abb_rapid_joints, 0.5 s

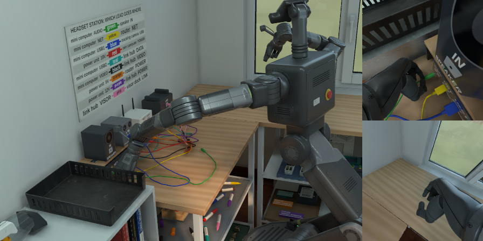R joints 84 77 -51 138 -116 107 -65, 397 -335 327, 35 21 -91, 52 -85 1, 6, tips 18 32 107, 18 63 107, 7 44 74, -10 40 66, -21 39 59. L joints 92 69 -120 76 -117 54 -39, 499 593 22, 44 -14 -89, 25 -93 28, 0, tips 17 -39 107, 19 -53 110, 6 -46 62, -10 -43 56, -22 -42 51. Torso joints 252. Base. Camera -786 1531 907, 64 -66 -38, -73 -68 -6
T_ROB_R: MoveAbsJ [84.0,77.1,-51.3,138.0,-115.6,107.3,-65.2], vmax, fine, tool0;
T_ROB_R: g_MoveTo 6.4;
T_ROB_R: Set_thumb [17.7,31.9,106.5];
T_ROB_R: Set_index [17.8,62.6,107.4];
T_ROB_R: Set_middle [6.7,43.9,74.3];
T_ROB_R: Set_ring [-9.5,40.1,65.7];
T_ROB_R: Set_little [-21.3,39.2,59.4];
T_ROB_L: MoveAbsJ [92.2,68.8,-120.4,76.0,-117.1,53.5,-39.2], vmax, fine, tool0;
T_ROB_L: g_MoveTo 0.0;
T_ROB_L: Set_thumb [16.7,-39.1,107.4];
T_ROB_L: Set_index [18.6,-53.2,109.8];
T_ROB_L: Set_middle [6.4,-45.5,61.9];
T_ROB_L: Set_ring [-10.3,-43.1,55.7];
T_ROB_L: Set_little [-22.2,-41.8,50.9];
Set_torso [252.4];
Set_base [0.0,0.0,0.0];

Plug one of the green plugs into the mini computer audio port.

T_ROB_R: g_MoveTo 6.2;
T_ROB_R: Set_thumb [17.6,32.1,106.5];
T_ROB_R: Set_index [17.9,62.9,107.4];
T_ROB_R: Set_middle [6.6,44.0,74.5];
T_ROB_R: Set_ring [-9.5,40.1,65.3];
T_ROB_R: Set_little [-20.7,39.0,59.1];
T_ROB_L: MoveAbsJ [92.9,69.2,-119.9,76.0,-116.9,53.6,-40.6], vmax, fine, tool0;
T_ROB_L: g_MoveTo 0.4;
T_ROB_L: Set_thumb [22.8,-69.2,81.4];
T_ROB_L: Set_index [26.6,-24.3,80.9];
T_ROB_L: Set_middle [6.4,-45.5,62.1];
T_ROB_L: Set_ring [-10.4,-43.0,55.4];
T_ROB_L: Set_little [-21.8,-41.9,51.1];
Set_base [0.2,0.1,0.0];
